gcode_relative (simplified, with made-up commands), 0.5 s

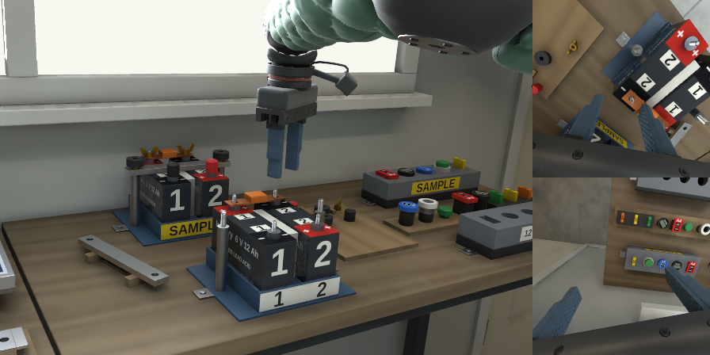R 660 -301 344, 0 0 -100, 0 100 0, 110. L 775 325 155, -1 0 -100, -18 98 0, 48. Base. Camera 250 1045 400, 59 -76 -29, -78 -63 6

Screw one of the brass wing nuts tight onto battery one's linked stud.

T1 G91 G1 X0.4 Y-0.1 Z-0.3
T2 G91 G1 X-15.8 Y-82.4 Z-47.0 A0.3 B-0.4 C49.3 S47.8
